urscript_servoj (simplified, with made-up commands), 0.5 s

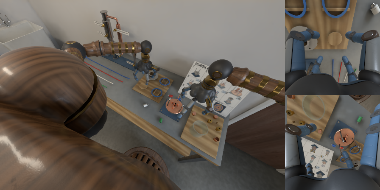R joints 29 89 -94 117 86 -87 11, 553 -5 1038, 1 0 -100, 22 98 0, 131, tips 0 -79 179, 142 0 161, 0 71 179, -146 0 157. L joints 70 82 -99 107 79 -83 88, 619 424 949, 0 0 -100, -65 -76 0, 117, tips 0 68 179, 68 0 179, 0 -68 179, -68 0 179. Torso joints 380. Camera 95 47 1614, 45 35 -82, 61 -79 0
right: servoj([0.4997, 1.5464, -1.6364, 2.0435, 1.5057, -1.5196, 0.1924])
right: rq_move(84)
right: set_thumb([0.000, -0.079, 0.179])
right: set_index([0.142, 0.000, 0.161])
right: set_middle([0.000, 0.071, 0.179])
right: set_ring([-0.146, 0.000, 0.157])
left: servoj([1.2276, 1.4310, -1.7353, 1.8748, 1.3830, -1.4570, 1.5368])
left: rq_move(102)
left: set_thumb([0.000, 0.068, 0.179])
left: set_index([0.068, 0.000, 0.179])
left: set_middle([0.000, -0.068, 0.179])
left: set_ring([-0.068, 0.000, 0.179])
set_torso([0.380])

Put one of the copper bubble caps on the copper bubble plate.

right: servoj([0.8160, 1.5287, -1.7237, 2.1871, 1.4417, -1.4722, 0.0633])
right: rq_move(136)
right: set_thumb([0.000, -0.060, 0.179])
right: set_index([0.146, 0.000, 0.157])
right: set_middle([0.000, 0.048, 0.179])
right: set_ring([-0.146, 0.000, 0.158])
left: servoj([1.2290, 1.4341, -1.7314, 1.8750, 1.3875, -1.4595, 1.5348])
left: set_middle([0.000, -0.069, 0.179])
left: set_ring([-0.069, 0.000, 0.179])
set_torso([0.377])
